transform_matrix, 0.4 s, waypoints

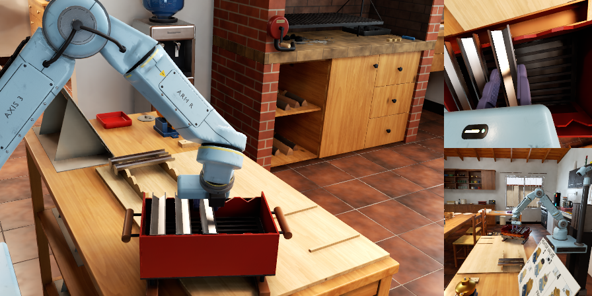R 578 -5 144, 18 44 -88, 92 -40 -1, 29. Base. Camera 123 -796 657, 47 79 -38, 87 -50 4
matrix: 0.354 0.917 0.182 0.578 0.805 -0.398 0.440 -0.005 0.476 -0.010 -0.879 0.144; gripper: 0.029
base: 0.000 0.000 0.000

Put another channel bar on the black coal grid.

matrix: 0.354 0.917 0.181 0.578 0.805 -0.398 0.440 -0.005 0.475 -0.010 -0.880 0.143; gripper: 0.044
